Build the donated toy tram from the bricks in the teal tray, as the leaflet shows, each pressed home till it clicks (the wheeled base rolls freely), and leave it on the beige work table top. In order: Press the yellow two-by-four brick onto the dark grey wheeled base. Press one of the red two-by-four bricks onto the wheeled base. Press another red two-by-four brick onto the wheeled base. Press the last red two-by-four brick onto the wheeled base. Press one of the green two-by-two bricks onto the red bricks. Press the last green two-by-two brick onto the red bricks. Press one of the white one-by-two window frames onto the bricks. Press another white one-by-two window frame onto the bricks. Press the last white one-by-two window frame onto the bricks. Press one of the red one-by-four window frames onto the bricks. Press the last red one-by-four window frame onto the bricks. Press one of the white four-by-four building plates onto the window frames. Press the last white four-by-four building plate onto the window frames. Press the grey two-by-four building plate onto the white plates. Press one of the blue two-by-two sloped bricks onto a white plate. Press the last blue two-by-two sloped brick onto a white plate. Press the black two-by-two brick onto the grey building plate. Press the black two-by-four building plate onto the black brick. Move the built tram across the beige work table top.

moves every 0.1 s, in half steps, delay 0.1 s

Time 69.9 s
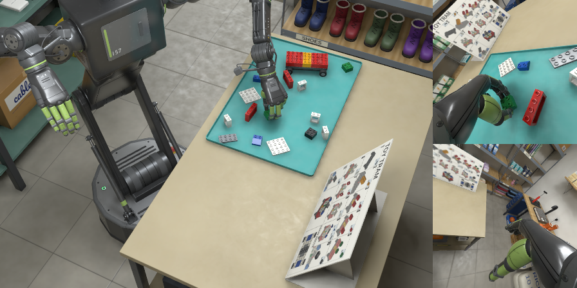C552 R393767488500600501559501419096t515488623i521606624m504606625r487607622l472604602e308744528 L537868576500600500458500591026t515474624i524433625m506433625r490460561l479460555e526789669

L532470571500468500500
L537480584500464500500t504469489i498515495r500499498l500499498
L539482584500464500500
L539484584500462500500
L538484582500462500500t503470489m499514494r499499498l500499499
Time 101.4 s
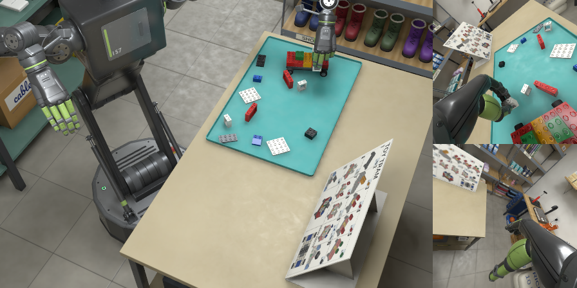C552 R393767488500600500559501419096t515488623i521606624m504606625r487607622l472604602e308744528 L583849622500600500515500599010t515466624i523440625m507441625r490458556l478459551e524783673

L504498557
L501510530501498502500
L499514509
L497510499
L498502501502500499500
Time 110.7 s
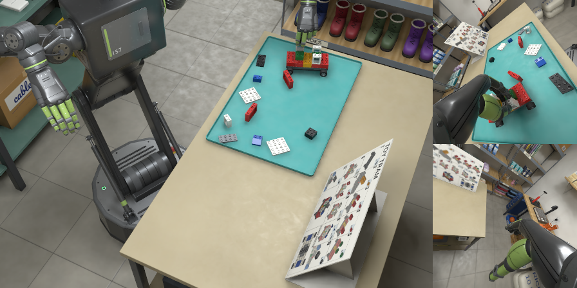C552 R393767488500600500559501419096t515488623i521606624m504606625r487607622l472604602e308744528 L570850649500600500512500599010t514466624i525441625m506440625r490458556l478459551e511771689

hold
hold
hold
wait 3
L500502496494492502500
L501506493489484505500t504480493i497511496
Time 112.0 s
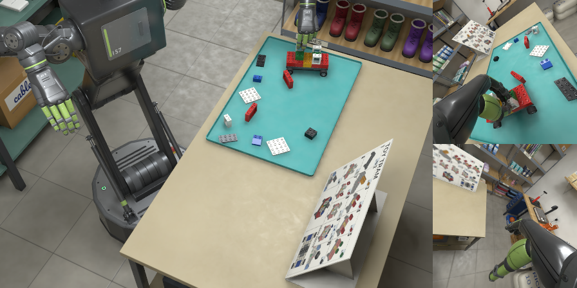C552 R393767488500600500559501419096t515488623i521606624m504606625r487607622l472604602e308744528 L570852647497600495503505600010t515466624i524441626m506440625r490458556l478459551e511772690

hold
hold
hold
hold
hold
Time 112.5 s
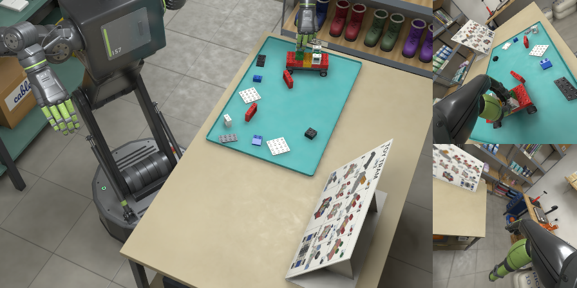C552 R393767488500600500559501419096t515488623i521606624m504606625r487607622l472604602e308744528 L570852647498600495504505600010t515466624i524441626m506440625r490458556l478459551e511772690

L497504499502500499500
L497508499t504474490i498514495m500511495r500499500
L497512499502500499500t504473488i497515494m499512494
L499514498
L499512498502500499500
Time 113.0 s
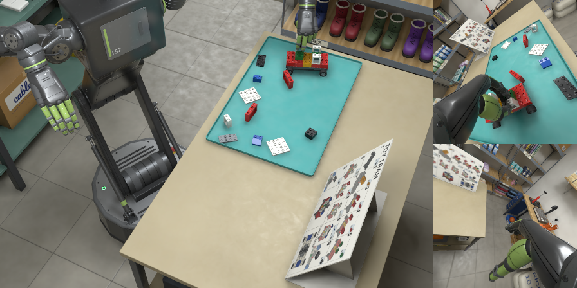C552 R392767488500600500559501419096t515488623i521606624m504606625r487607622l472604602e308744528 L570853647499600496504504600010t514465624i524442625m506440624r490457556l478459551e511773689

hold
hold
L500510500
hold
hold
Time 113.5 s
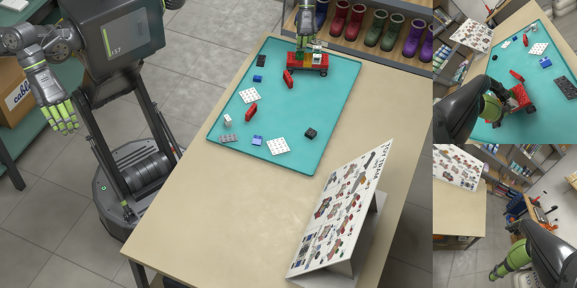C552 R392767488500600500559500419096t515488623i521606624m504606625r487607622l472604602e308744528 L570854647499600496504504600010t514466624i523442625m505440624r490457556l478459551e511773689

hold
L500506500t505478492i499512496m500509496
L500502500t502491498i500505499m500504499
L500500500t500501500i500499500m500499500
L499498498t500503500i499497500m500497500
L498498501t500504500i500495500m500495500
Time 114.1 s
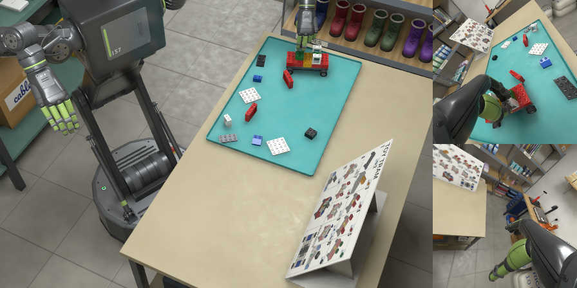C552 R392767488500600500559501419096t515488623i521606624m504606625r487607622l472604602e308744528 L570853647499600497504503600012t514467624i524441626m505439625r490457556l478459551e511772690

L498494501i499496500
L497478499t500502500i500496500m500499500r500500501l500500501
L495464493t500502500r500502503
L476464473500508500500t501501500m501500500r500501503l500502505
L453476450500520500500i501499500r500502506l500501503
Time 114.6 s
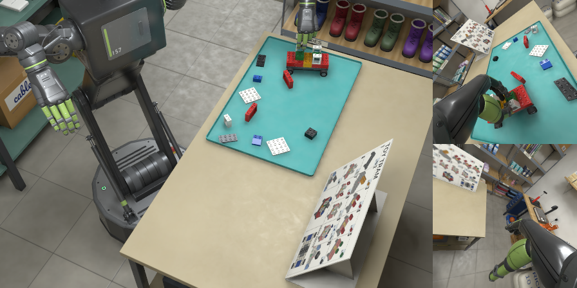C552 R393767488500600500559501419096t515488623i521606624m504606625r487607622l472604602e308744528 L569850646499600497504503600021t514471624i523435626m505436625r490458557l478459552e510771691

L436492429502528499500m501499501l501503504
L428502419502530499500r500500504l501502503
L423506413500532500500r500500502l501501503
L423508413500534500500t500501500r500500502
L425508412500534500500
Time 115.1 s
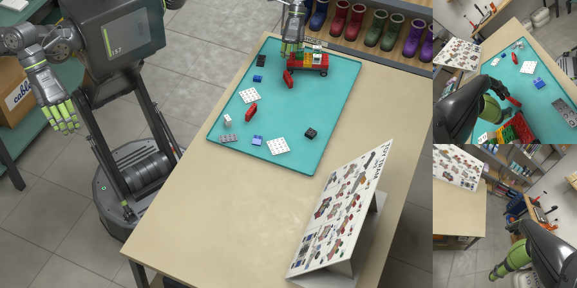C552 R393767488500600500559501419096t515488623i521606624m504606625r487607622l472604602e308744528 L553848629499600498528502596022t515472624i524434626m506435625r490459564l479462558e509769691

L423508413500534500500r500500502l500499501
L424506415500532500500
L424506415500532500500
L422508415500532500500
L422508415500532500500
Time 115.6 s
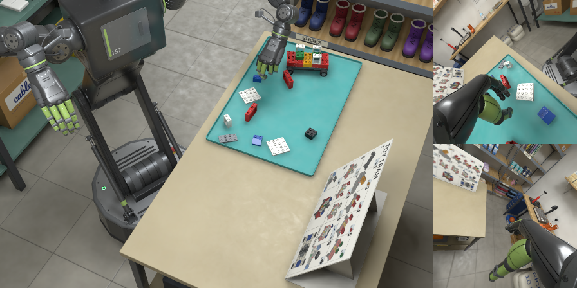C552 R393767488500600500559501419096t515488623i521606624m504606625r487607622l472604602e308744528 L532850606499600499556501583023t515472624i524434626m506435626r490459566l479461559e516774684

L424506415500534500500
L424508415500534500500
L424508415500532500500
L424508416499532498500
L431510422499530498500
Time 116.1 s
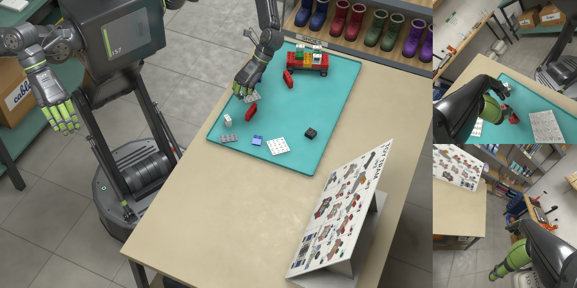C552 R393767488500600500559501419096t515488623i521606624m504606625r487607622l472604602e308744528 L512853583499600500578501562023t515472624i524434626m506435626r490459566l479461559e527786667

L440516434500526500500e523536415
L461528458500516500500
L479534481499508498500
L492524497
hold
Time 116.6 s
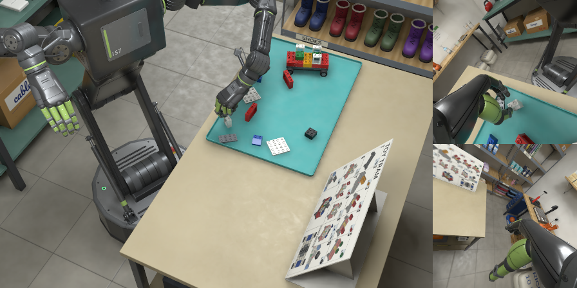C552 R393768488500600501559501419096t515488623i521606624m504606625r487607622l472604602e308744528 L499859568500600501589499546023t515472624i524434626m506435626r490459566l479461559e532795649

L499500503498500501500
hold
hold
hold
hold
hold
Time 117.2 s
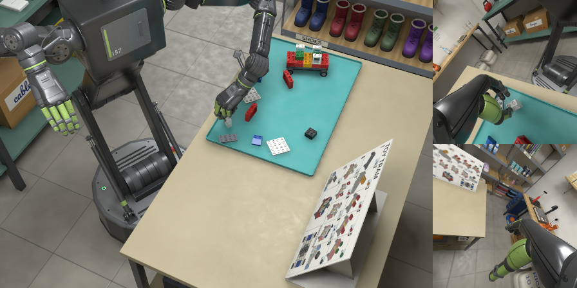C552 R393767488500600501559501419096t515488623i521606624m504606625r487607622l472604602e308744528 L498860568500600500589500546023t515472624i524434626m506435626r490459566l479461559e532796649

L502498504
hold
hold
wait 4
L498512501
L498522501500498500500
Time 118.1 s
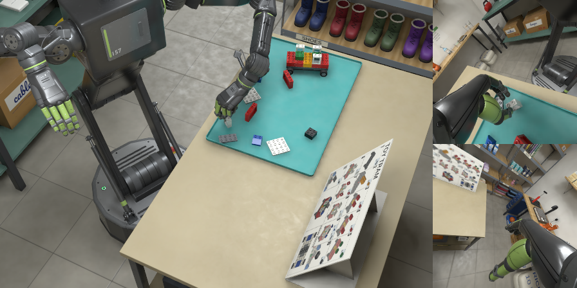C552 R393767488500600501559501419096t515488623i521606624m504606625r487607622l472604602e308744528 L499861569500600500589500546023t515472624i524434626m506435626r490459566l479461559e532796649

L499524503
L499518503t500496501i500506500m500505500
L499510503
L499504503t500495500i500506500m500506500
Lt500494500i500506500m500506500
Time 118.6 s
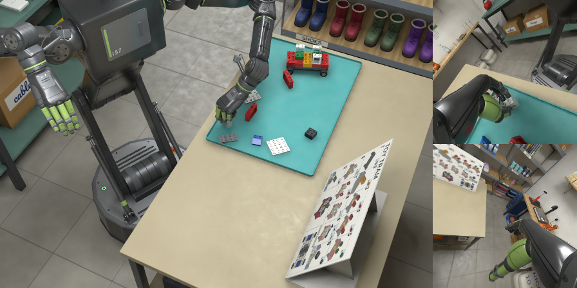C552 R393767488500600501559501419096t515488623i521606624m504606625r487607622l472604602e308744528 L499866569500600500589500546015t515469625i524439626m506439626r490459566l479461559e531798648

Lt500498500i500506500m500506500
Lt501494498i499503498m500502498r500500499
L501498502t502485495i498505497m499504497r500500497l500500498
L501496502t503477491i498507496m499507495
L501488502i498509497m499509496r500500497l501500497
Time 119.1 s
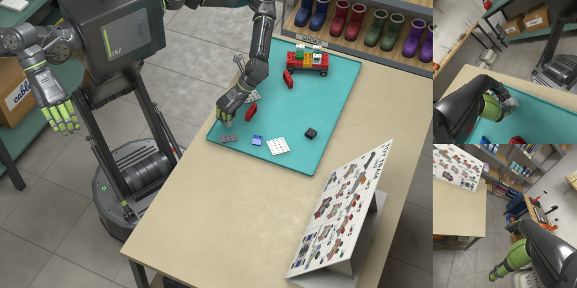C552 R392767488500600501559501419096t515488623i521606624m504606625r487607622l472604602e308744528 L499866569500600500589500546011t515467624i523441625m506441625r490459565l479461558e531798648

L504466505500498500500t502480493i499511496r500500497
L512446513500494500500t502481494m500510496l501499498
L533444532500486500500t501482494i498512496r500500497l500500498
L553456556500478500500l500500498
L567470568500474500500t502480493i498510496r500500497l500500498
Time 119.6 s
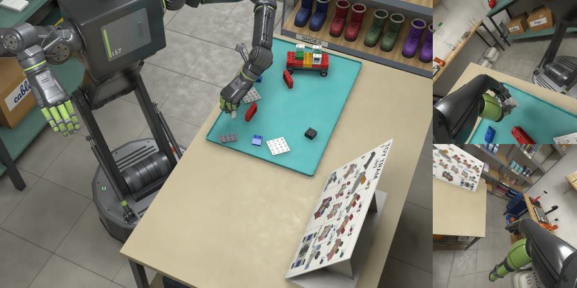C552 R392767488500600501559501419096t515488623i521606624m504606625r487607622l472604602e308744528 L504856573500600500585500553010t515467624i524441625m507441625r490459561l479460555e531793654

L573482572500470500500
L575488573500470500500m499510495r500499497l500499498
L573488572500470500500
L575488571500470500500
L575488571500470500500i498510497r499499499l500499499
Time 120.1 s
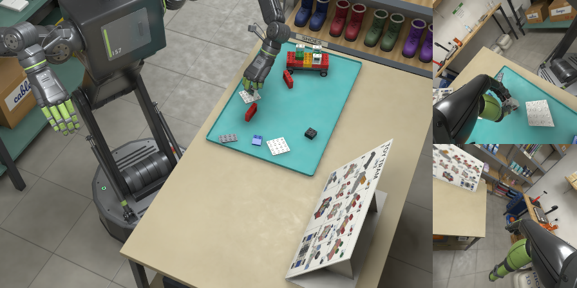C552 R393767488500600500559501419096t515488623i521606624m504606625r487607622l472604602e308744528 L524851592500600500567500574010t515467624i524442625m507441625r491459557l479459552e523781674

L573488572500470500500
L574488574500470500500
L573488572502470499500
L575488571502470499500e478486524
L575488571500470500500e481494521
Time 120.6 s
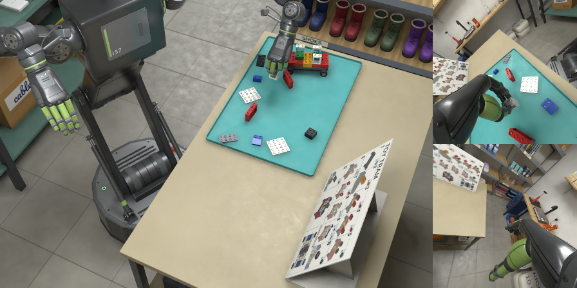C552 R393767488500600500559501419096t515488623i521606624m504606625r487607622l472604602e308744528 L544849611500600500544500590010t515467624i524442626m507441625r490458556l478458551e516773685

L572488570500470500500
L572490570502470499500
L571490568502470499500
L559500558500476500500
L543510541499482498500
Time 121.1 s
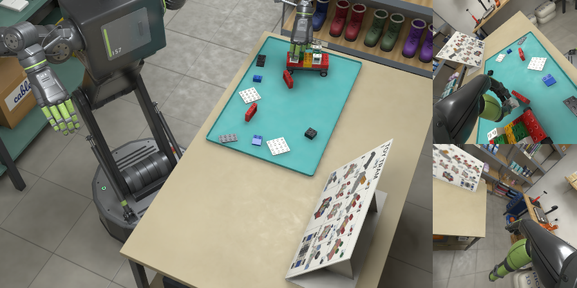C552 R393767488500600500559501419096t515488623i521606624m504606625r487607622l472604602e308744528 L564846630499600500518500598010t515467624i524442626m507441625r490458556l478458551e512771688

L523516519
L507516506502498499500
L499510498
hold
hold
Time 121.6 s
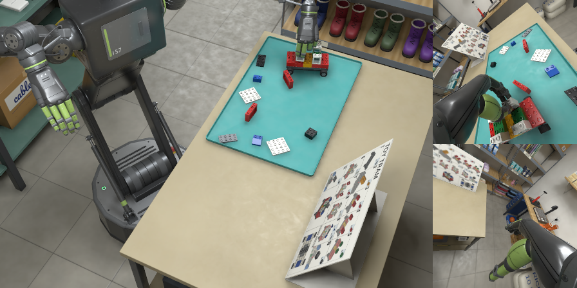C552 R393767488500600500559501419096t515488623i521606624m504606625r487607622l472604602e308744528 L569850634500600500512500599010t515467624i524442626m507441625r490458556l478458551e513773687

hold
L498498501
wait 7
L497498497
hold
hold
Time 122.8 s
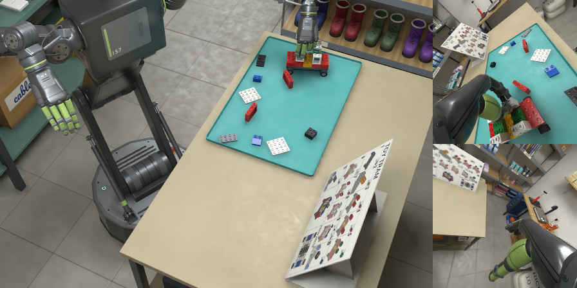C552 R393767488500600500559501419096t515488623i521606624m504606625r487607622l472604602e308744528 L568850633500600500512500599010t515467624i524442626m507441625r490458556l478458551e513773687

hold
L500502500503494501500
L500508500504492500500
L498508501504494500500t503481493i497511496r500499499
L499506503
L499506503
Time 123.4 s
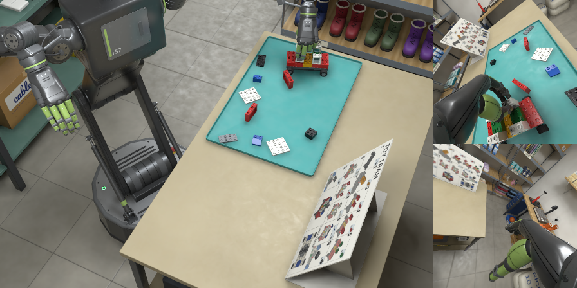C552 R393767488500600500559501419096t515488623i521606624m504606625r487607622l472604602e308744528 L568852634499600502508498600010t515467624i524442626m507441625r490458556l478458551e513772687

L498506501497500499500
L498502501
L498502501500500500500
L500502500
hold
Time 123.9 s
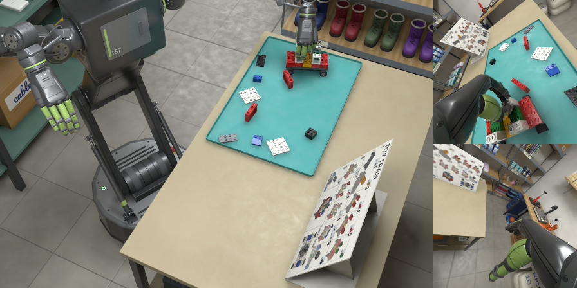C552 R392767488500600500559501419096t515488623i521606624m504606625r487607622l472604602e308744528 L568853634499600502508498600010t515467624i523441626m507441625r490457556l478458551e514773687

hold
hold
hold
hold
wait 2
L498498501
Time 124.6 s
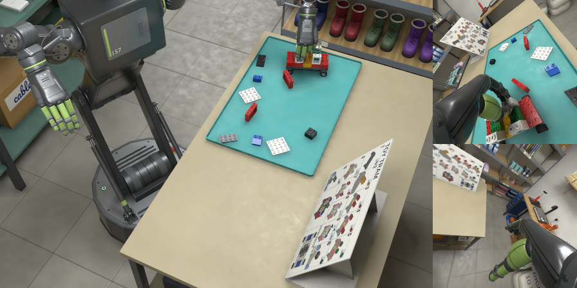C552 R392767488500600500559501419096t515488623i521606624m504606625r487607622l472604602e308744528 L568853634499600502508498600010t515467624i523441626m507441625r490457556l478458551e514773687

L500494500
L499492498
L500490494
L498492494
hold
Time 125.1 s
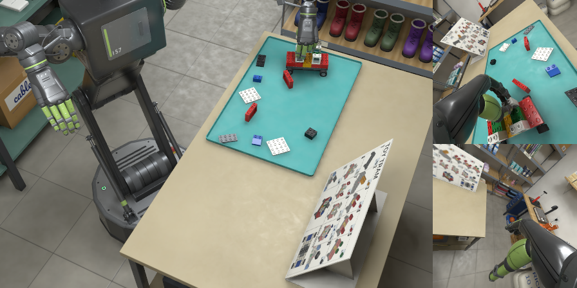C552 R393767488500600500559501419096t515488623i521606624m504606625r487607622l472604602e308744528 L568852634499600502508498600010t515467624i523441626m507441625r490457556l478458551e513772687

hold
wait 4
L498498501501504502500
L499500503502508504500t501481493i499511496m499509496
L500502504
L500502504
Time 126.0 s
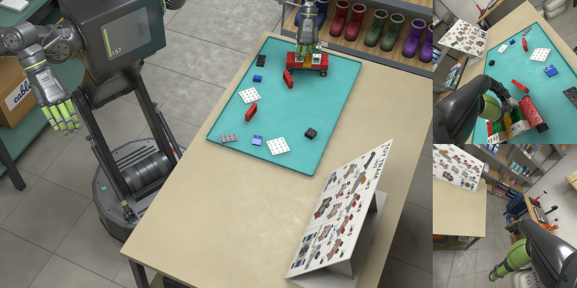C552 R393767488500600500559501419096t515488623i521606624m504606625r487607622l472604602e308744528 L568852634498600502512498599010t515467624i524442626m506441625r490457556l478458551e514773686

L499504503
L498506501500502500500
hold
L498500501500500500500
hold
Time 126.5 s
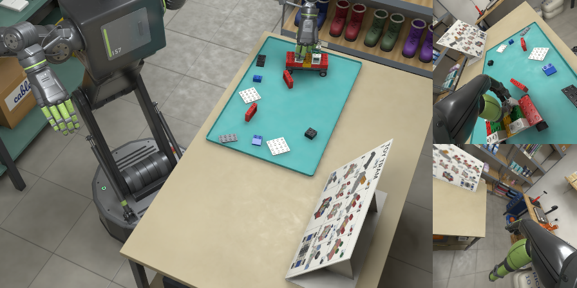C552 R392767488500600500559501419096t515488623i521606624m504606625r487607622l472604602e308744528 L568853634498600502513498599010t514467624i524442625m506441625r490457556l478458551e515774686

hold
hold
L498504501498500496500t503477492i497512495m499511495
L496508502495500493500t503474490i497514494m499513494
L494512502t503473489
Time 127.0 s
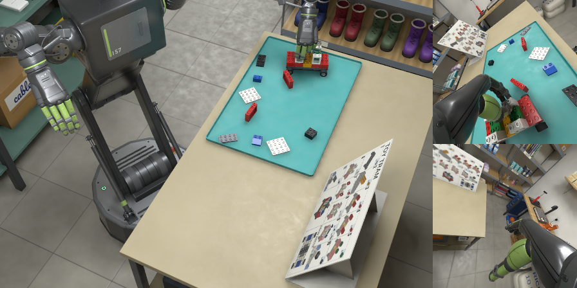C552 R393767488500600500559501419096t515488623i521606624m504606625r487607622l472604602e308744528 L568853634499600501512499599010t515467624i524442625m506442625r490457556l478458551e514773686

L496514502
L498512501499502498500
hold
hold
L500506500501500502500t503478492i498511496m500510496
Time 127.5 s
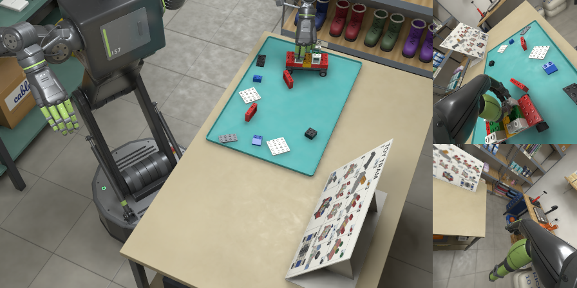C552 R392767488500600500559500419096t515488623i521606624m504606625r487607622l472604602e308744528 L568854635502600499512501599010t514467624i524442625m506442625r490457556l478458551e514773687

L498502501t501491498i499504499m500504499
L498500501t500501500i500499500m500499500
L500498500t500503500i500497500m499497500
L500498500t500505500i500495500m500495500
L498494501t500505500i500494500m500494500r500501502l500501501
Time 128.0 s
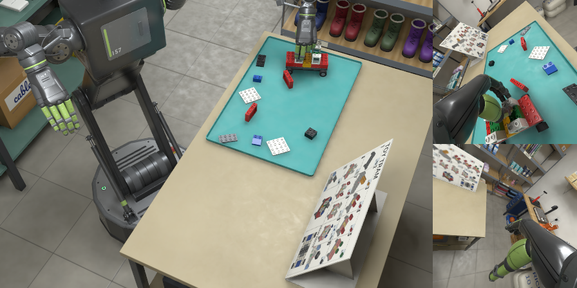C552 R393767488500600500559501419096t515488623i521606624m504606625r487607622l472604602e308744528 L568854635501600499512501599015t515470624i524440625m506440625r490457556l478458551e513773687

L498478501t500503500r500502506l500502505
L496464495500498500500t501500500r500501505l500501504
L479464474500486500500r500501503l500501503
L459474452500474500500r500502503l501502503
L442488433502462499500r500502504l501501503
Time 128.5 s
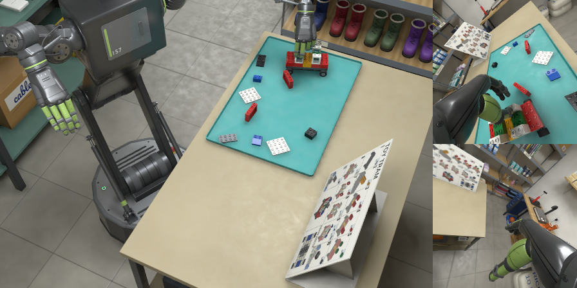C552 R393767488500600500559501419096t515488623i521606624m504606625r487607622l472604602e308744528 L565848631500600500505500600023t515472625i524435625m506434625r490459561l478460555e511771689

L436500423502456499500r500501503
L440504427500460500500r500500502l501500502
L452504442498466501500r500499501l500500502
L460504450498470501500r500499501
L468504459499474498500r500499501
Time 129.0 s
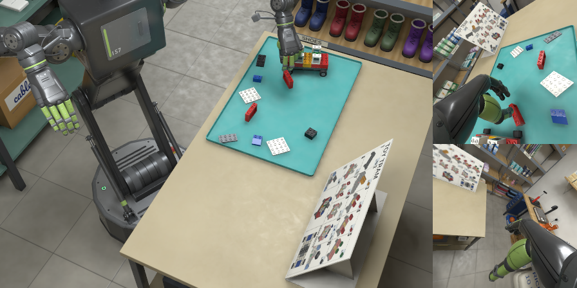C552 R392767488500600500559501419096t515488623i521606624m504606625r487607622l472604602e308744528 L550848614501600501472500596023t515472625i524434625m506434625r490460565l479461559e508761690

L473502466500480500500
L475502471498486501500
L477502475498488501500
L477502477499486503500e505514502
L480500478500484500500
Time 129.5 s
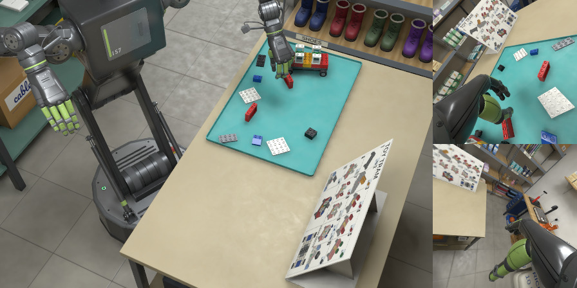C552 R393767488500600500559501419096t515488623i521606624m504606625r487607622l472604602e308744528 L543849606500600500457500590023t515472625i524434625m506434625r490460566l478461560e512752682

L483502479500486500500
L471504467500480500500
L450508443502466499500
L437508420500456500500
L431508412499452498500
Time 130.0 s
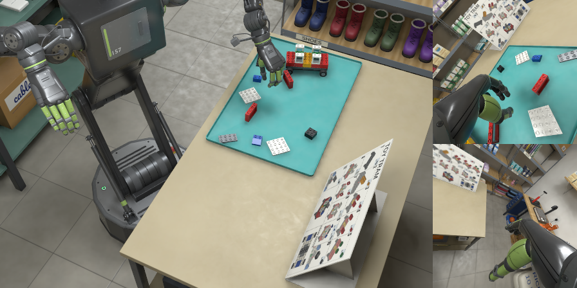C552 R392767488500600500559501419096t515488623i521606624m504606625r487607622l472604602e308744528 L534851595500600500438500579023t515472625i524434625m506434625r490460566l478461560e515765684

L437512420499454498500
L447518435500462500500
L462530455500474500500
L478540479502486499500
L489536494502494499500
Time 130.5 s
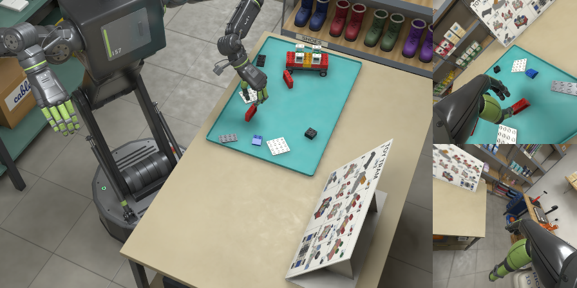C552 R393767488500600501559501419096t515488623i521606624m504606625r487607622l472604602e308744528 L520856578500600499416500554023t515472625i524434625m506434625r490460566l478461560e527794665

L496520500
hold
hold
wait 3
L502498504
hold
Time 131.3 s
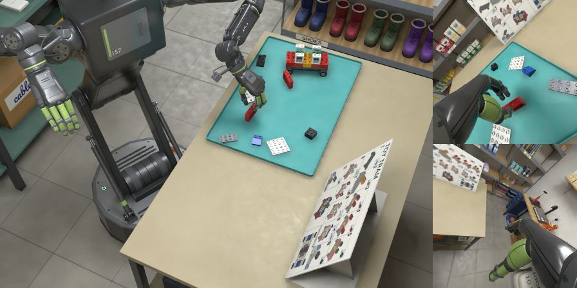C552 R392767488500600501559501419096t515488623i521606624m504606625r487607622l472604602e308744528 L520860578500600500415500553023t515472625i524434625m506434625r490460566l478461560e527799662

hold
hold
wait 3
L498510501500498500500
L496520502
L496524502
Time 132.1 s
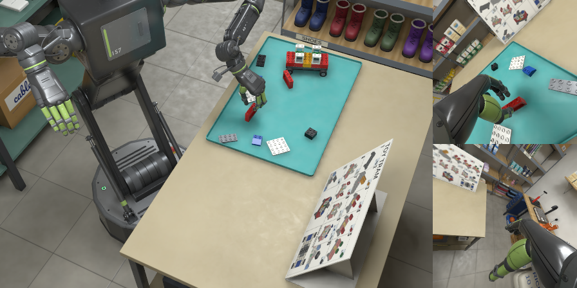C552 R392767488500600500559501419096t515488623i521606624m504606625r487607622l472604602e308744528 L520861578500600500415500552023t515472625i524434625m506434625r490460566l478461560e527799662

L499520503t500494500i500505500m501505500
L501514502
Li500505500m500505500
Lt500495500i500505500m500505500
Lt500497499i499502499m500502499
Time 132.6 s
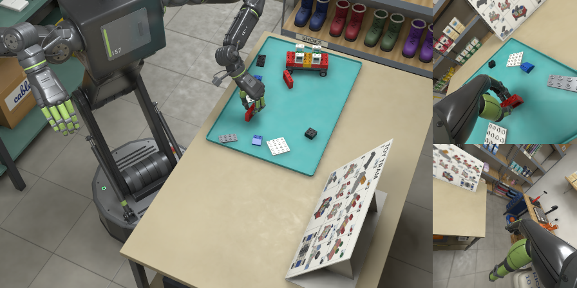C552 R393767488500600501559501419096t515488623i521606624m504606625r487607622l472604602e308744528 L520866578500600500415500552014t515468625i524439625m507439625r490460566l478461560e526801662

Lt501489496i499504498m500504498r500500498l501499498
Lt502481493i498507497m499507496r500500497
L500496500t502480492i498509497m499508496l501500497
L502490504t501481493i498510497m499509496r500500497l501500497
L510482520500496500500t501482494r500500497
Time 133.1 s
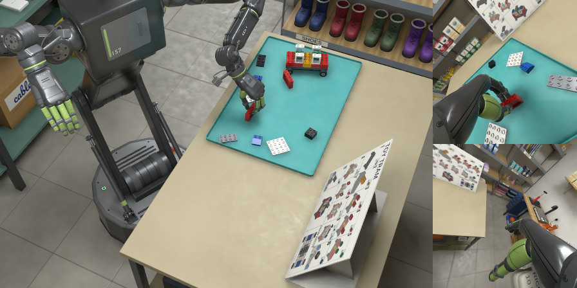C552 R393767488500600501559501419096t515488623i521606624m504606625r487607622l472604602e308744528 L520866578500600500415500552011t516465624i523439625m506440625r490460564l479461558e526801662

L524474542500492500500r500500497l500500498
L538474566500486500500r500500497l500500498
L547474582498484501500
L553474591498484501500r500499497l500499498
L555474592500484500500
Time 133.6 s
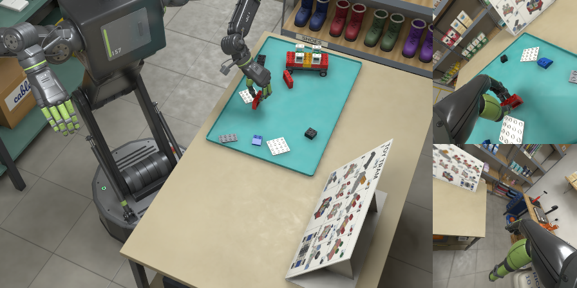C552 R393767488500600501559501419096t515488623i521606624m504606625r487607622l472604602e308744528 L527860591500600500410500544011t515465624i523440625m506440625r490460559l479461554e524787673

L552476589500482500500
L553476586500482500500r499499498l500499498e456416540
L554474588502482499500e452422537
L552474589500482500500e451430529
L552476589500484500500r500498499
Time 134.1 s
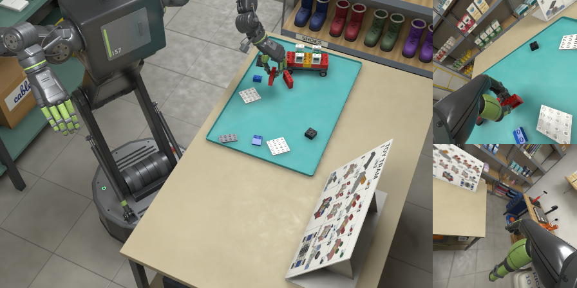C552 R392767488500600501559501419096t515488623i521606624m504606625r487607622l472604602e308744528 L542854614500600500405500530011t515465624i523440625m506440625r490458556l478459551e513762685

L551476587500484500500
L550476585502484499500
L548480580502484499500
L534496555500488500500
L520510533500494500500
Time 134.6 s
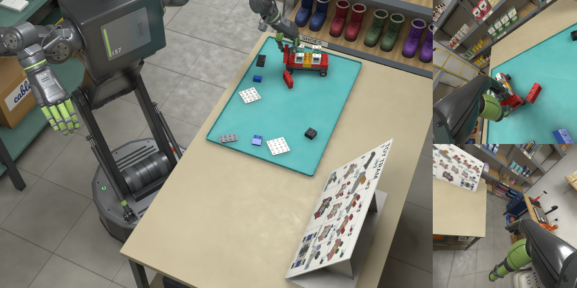C552 R392767488500600500559501419096t515488623i521606624m504606625r487607622l472604602e308744528 L556848637500600500401500515011t515465624i523440625m506440625r490457556l478459551e502748689

L510512513
hold
hold
hold
hold
Lt500482493l500499500
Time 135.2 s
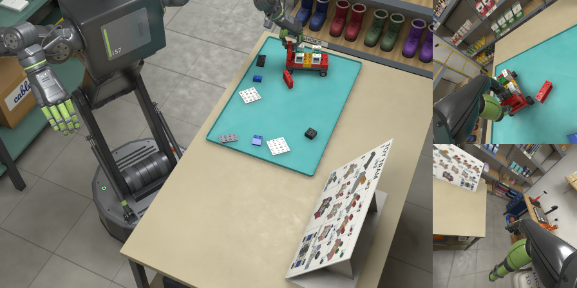C552 R392767488500600500559501419096t515488623i521606624m504606625r487607622l472604602e308744528 L559850642500600500401500512011t515465624i523440625m506440625r490457556l478459551e502748689

L498498496
hold
hold
hold
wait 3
L498504501498498496500
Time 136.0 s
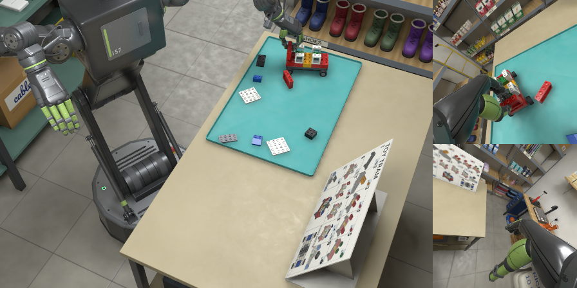C552 R393767488500600500559501419096t515488623i521606624m504606625r487607622l472604602e308744528 L559850641500600500401500512010t514465624i523440625m506440625r490457555l478458551e503748689

L496510502498496494500
L497512499
L499508498499498498500
L498504496
L498502496
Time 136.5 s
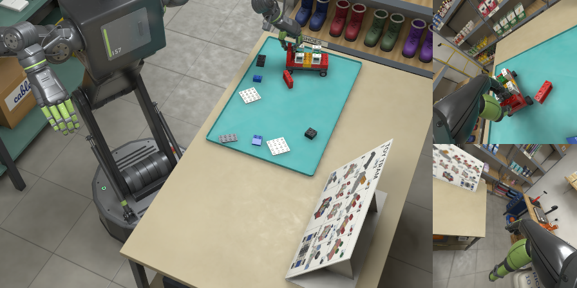C552 R392767488500600500559501419096t515488623i521606624m504606625r487607622l472604602e308744528 L559852641503600499401503510010t514465624i523440625m506440625r490457555l478458551e503751690

L499502498t502482494
L500502500
hold
hold
L498506501498500501500t504474489i498514495m500513494
